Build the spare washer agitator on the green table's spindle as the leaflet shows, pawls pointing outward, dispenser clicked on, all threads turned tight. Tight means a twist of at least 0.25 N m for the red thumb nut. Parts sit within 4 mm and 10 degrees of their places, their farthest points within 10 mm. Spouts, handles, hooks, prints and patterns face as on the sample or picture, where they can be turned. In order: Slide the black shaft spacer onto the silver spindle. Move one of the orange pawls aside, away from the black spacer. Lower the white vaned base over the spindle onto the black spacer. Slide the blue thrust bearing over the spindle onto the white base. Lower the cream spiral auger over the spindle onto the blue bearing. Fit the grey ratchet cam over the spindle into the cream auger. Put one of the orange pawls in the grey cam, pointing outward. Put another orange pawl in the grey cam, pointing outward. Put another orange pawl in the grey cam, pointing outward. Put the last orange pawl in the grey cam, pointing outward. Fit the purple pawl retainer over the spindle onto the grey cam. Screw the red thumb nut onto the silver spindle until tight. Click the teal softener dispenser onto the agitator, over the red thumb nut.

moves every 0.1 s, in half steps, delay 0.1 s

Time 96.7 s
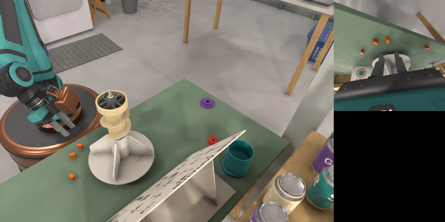C544 R419661387552585489521500598028

R489520506
R493510504501498501500
R497502503
hold
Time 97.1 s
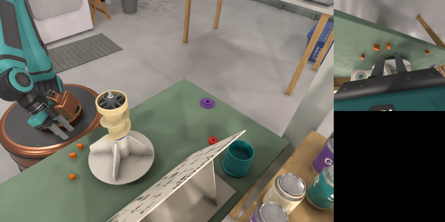C544 R417664387551585490520500598028

hold
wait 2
R506510500499498499500
R516524498
R524540495500496500500
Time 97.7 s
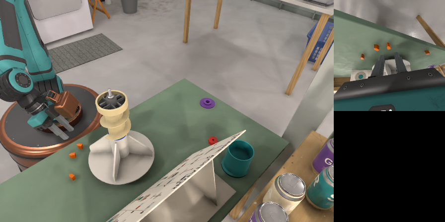C544 R417665387551585490519500598028

R531550494500494500500
R528548494
R524542495500496500500
R520532497
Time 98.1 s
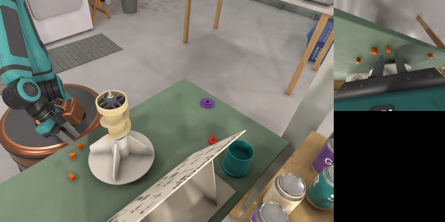C544 R422672386552585491517500599028

R516526498
R513518498
R508514500
hold
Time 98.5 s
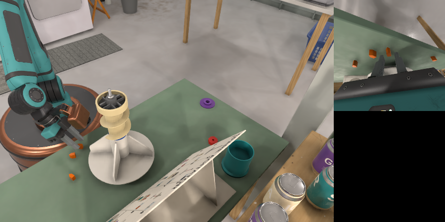C544 R424677385551585492516500599028

hold
hold
R500498503500500500497
R499498501500500500496
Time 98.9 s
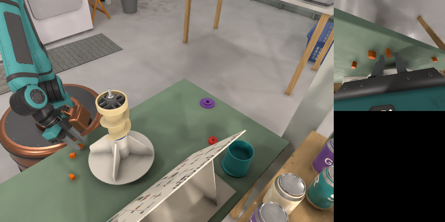C544 R425677385551585492516500599028

hold
R500498500500500500497
hold
R501498501500500500497
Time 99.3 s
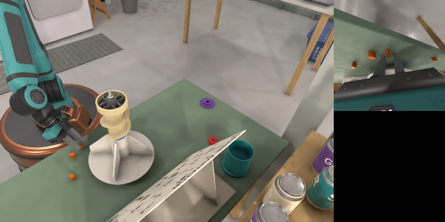C544 R425678385551585492516500599021

hold
R500498503499500499497
hold
R499496501500500500497
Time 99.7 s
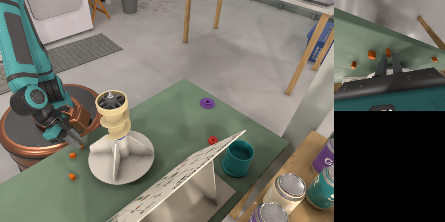C544 R425678385552585492516500599015

R499496501500500500500
R499496501500500500497
R499498501
hold
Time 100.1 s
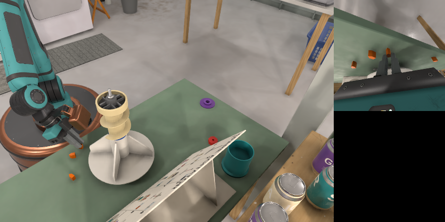C544 R425677385552585492516500599011

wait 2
R500480503
R500458503
R503422506500504500500
R506392508500508500500
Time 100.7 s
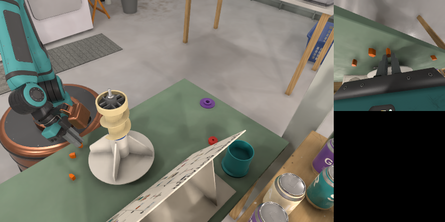C544 R425674385552585492516500599011

R511368511500514500500
R513356515500520500500
R517352517500524500500
R519350518500526500500
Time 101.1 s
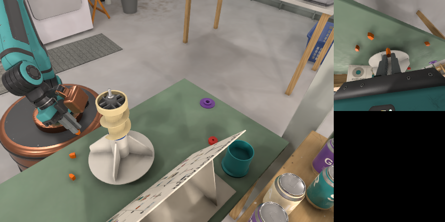C544 R426656387551585488524500597011

R523350519500528500500
R526350517499528499500
R533352512499530499500
R541354504499532499500
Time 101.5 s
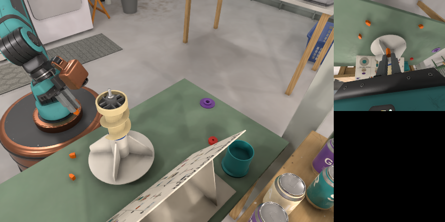C544 R430633389548585481537500593011

R554360494500534500500
R566366484500534500500
R580382469500536500500
R593398456499536499500
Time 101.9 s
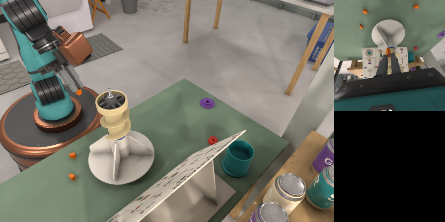C544 R438612389544586473553500585011

R600424446499534499500
R600446443499530499500
R584468448499524499500
R567482457499518499500
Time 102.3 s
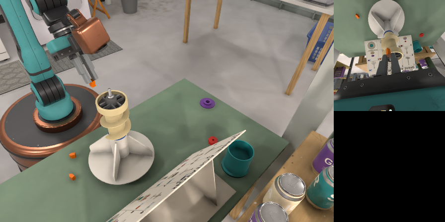C544 R453601381538586465567500574011

R545490471499512499500
R529494481
R515496490500504500500
hold
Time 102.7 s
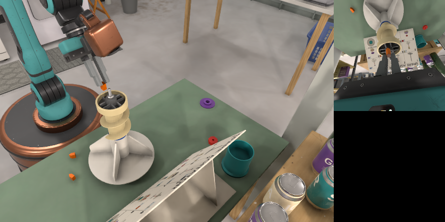C544 R460599376536585462572500569011

hold
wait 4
R499500501
R499506501
R499510501500502500500
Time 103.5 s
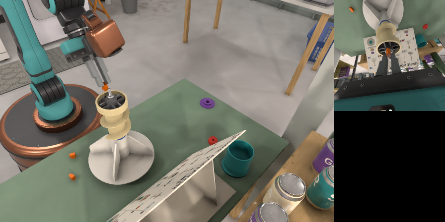C544 R461599375536585462573500569011

R499512501
R500514500
R500512500
R501512499
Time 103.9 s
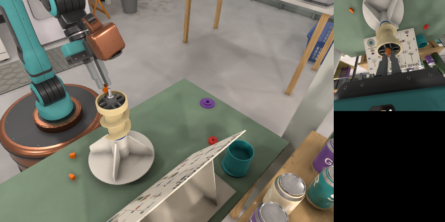C544 R461601375535586462573500568011

R501512499
R501512499
R501514499
R500514500
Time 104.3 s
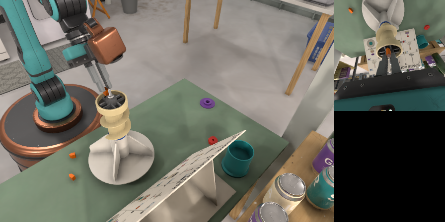C544 R462604375535585462573500568011

R499514501
R499514504
R499512504
hold
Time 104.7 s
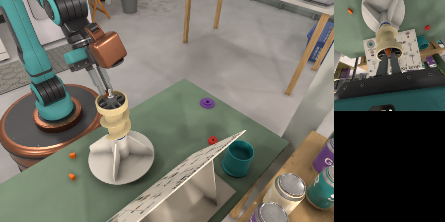C544 R462606375535586462573500568011

R499504501
hold
hold
R499500501500500500507
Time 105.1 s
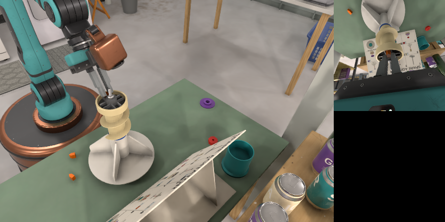C544 R462607375535585462573500568011

hold
hold
hold
R497494503
R492482509
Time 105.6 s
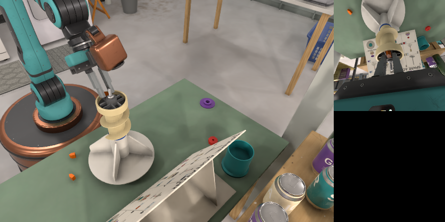C544 R462608375535585462573500568018

R485464516
R469438523
R454424528500500500511
R435450509500498500500
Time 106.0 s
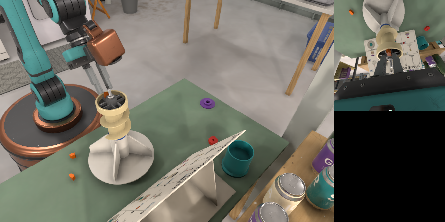C544 R460604376535585462573500568018

R419496486499496499500
R416554466499492499500
R419594457499488499500
R426616461499486499500
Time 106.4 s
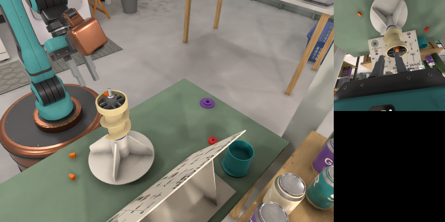C544 R450600376536585462572500570029

R432626461499486499500
R434630464499486499500
R437632464500486500500
R437632467500486500500
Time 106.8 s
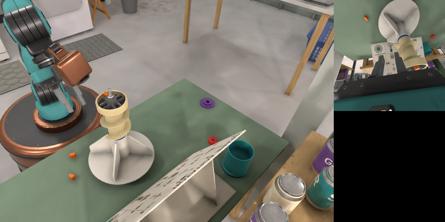C544 R439619369540585465566500575029

R439632465500486500500
R440632467499486499500
R440632467497486500500
R443624470497486500500
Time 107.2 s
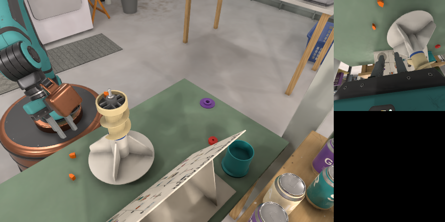C544 R430639364543584468560499580029

R449614472499488501500
R457592478500490500500
R467570485500492500500
R477546489
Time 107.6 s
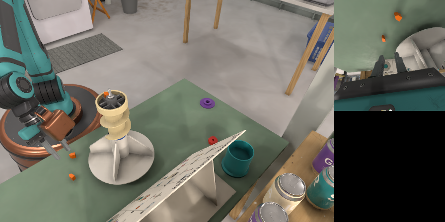C544 R422658359545584471554500584029

R486528495
R491516497500498500500
hold
hold
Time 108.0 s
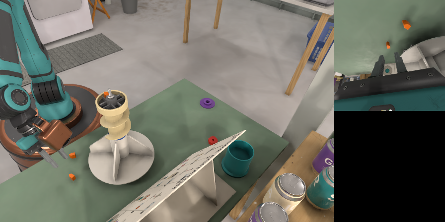C544 R419664357546584472553500585029

hold
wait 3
R507510498
R514522494
R522540488
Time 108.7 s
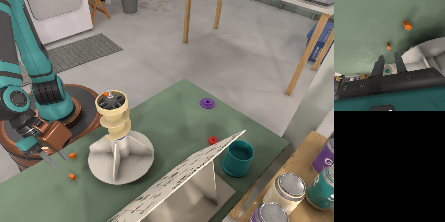C544 R419665357546584472552500585029

R525548486
R525546486
R522540488
R517530491
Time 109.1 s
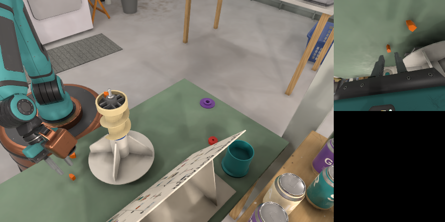C544 R423672355546584472552499585029

R514524494
R510518496
R508512497
R504506499
